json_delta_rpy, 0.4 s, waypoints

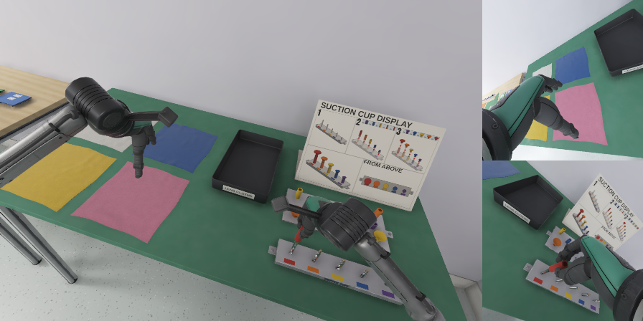R 486 -198 142, 2 1 -100, 95 -32 2, 9, tips 16 33 124, 24 56 125, 7 58 126, -10 43 56, -22 42 51. L 623 192 228, 0 0 -100, -100 -1 0, 96, tips 15 12 123, 21 -106 124, 4 -106 125, -13 -107 122, -28 -104 102. Base. Camera 191 21 619, 74 -11 -67, -4 -99 11

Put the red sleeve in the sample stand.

{"right": {"position": {"x": 0.6, "y": 0.0, "z": -5.9}, "rotation": {"roll": 0.0, "pitch": -0.4, "yaw": 0.0}, "grip": 0.00, "thumb": {"thumb_x": 0.6, "thumb_y": 14.5, "thumb_z": -4.3}, "index": {"index_x": -0.9, "index_y": -7.3, "index_z": -1.7}, "middle": {"middle_x": -0.8, "middle_y": -8.9, "middle_z": -4.0}, "ring": {"ring_x": -0.1, "ring_y": 0.2, "ring_z": -0.1}, "little": {"little_x": 0.6, "little_y": -0.8, "little_z": 0.2}}, "left": {"position": {"x": 0.7, "y": 0.6, "z": -0.1}, "rotation": {"roll": 0.1, "pitch": 0.3, "yaw": -0.4}}, "base": {"forward": -0.1, "left": 0.1, "turn_left": 0.0}}
